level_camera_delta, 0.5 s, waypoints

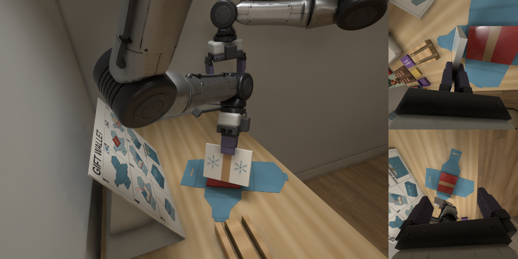R 82 214 724, 0 100 0, 95 0 31, 94. L 64 369 529, -16 93 -34, 37 38 85, 9. Base. Camera 516, -4 49 87, 100 9 0

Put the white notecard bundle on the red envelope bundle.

R500500500500500500500 L496504547488602514498
